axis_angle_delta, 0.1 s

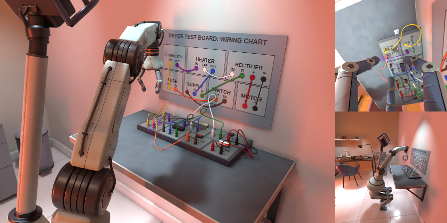R 505 265 202, 0 -1 -100, 69 -73 1, 60, tips 0 -38 147, 33 19 147, -33 19 147. Base. Camera -260 -480 505, 71 61 -36, 65 -76 1

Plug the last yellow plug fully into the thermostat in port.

position: -3.5 -0.1 1.0; rotation: -0.01 1.00 0.08 0.3; gripper: 6.1; thumb: 0.0 0.0 0.0; index: 0.0 0.0 0.0; middle: 0.0 0.1 0.0
